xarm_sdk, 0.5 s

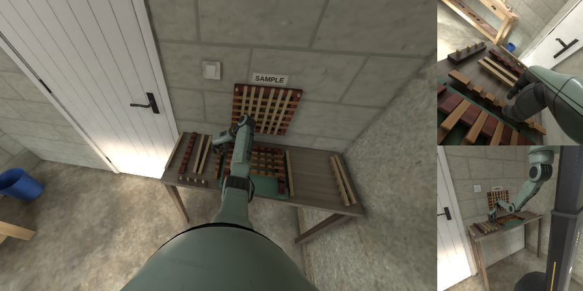R 704 13 48, 1 4 -100, 14 99 4, 8, tips 19 37 149, 21 75 150, 8 52 89, -13 48 80. Base. Head 1 49. Camera 108 2 796, 66 1 -76, 2 -100 0
arm.set_servo_cartesian([704.0, 12.7, 48.0, 177.9, 0.0, 171.8])
arm.set_gripper_position(58)
arm.move_thumb(19.2, 36.7, 149.0)
arm.move_index(20.8, 75.0, 150.5)
arm.move_middle(7.9, 52.3, 89.2)
arm.move_ring(-13.3, 48.2, 79.6)
base.move(0.0, 0.0, 0.0)
head.move(1.3, 49.1)

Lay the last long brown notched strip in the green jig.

arm.set_servo_cartesian([703.9, 9.2, 31.1, 177.7, -0.1, 172.6])
arm.move_thumb(19.4, 37.5, 148.9)
arm.move_index(20.7, 74.9, 150.0)
arm.move_middle(8.1, 52.4, 89.0)
arm.move_ring(-13.2, 48.2, 78.9)
head.move(1.3, 49.2)
